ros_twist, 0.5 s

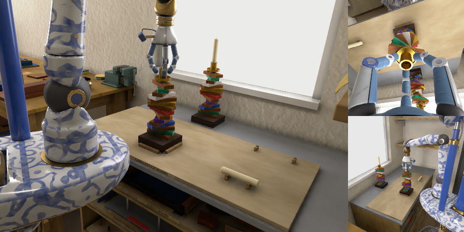R 402 128 303, 0 0 -100, 37 93 1, 38, tips 0 -27 146, 23 13 147, -23 13 147. Base. Camera -49 -721 499, 48 80 -36, 87 -49 5

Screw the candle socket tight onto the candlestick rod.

twist: {linear: {x: 0.001, y: 0.001, z: 0.001}, angular: {x: 0.00, y: -0.01, z: 2.03}}
gripper: {position: 0.037}
thumb: {thumb_x: 0.000, thumb_y: 0.000, thumb_z: 0.000}
index: {index_x: 0.000, index_y: 0.000, index_z: 0.000}
middle: {middle_x: 0.000, middle_y: 0.000, middle_z: 0.000}
cmd_vel: {linear: {x: 0.000, y: 0.000}, angular: {z: 0.000}}
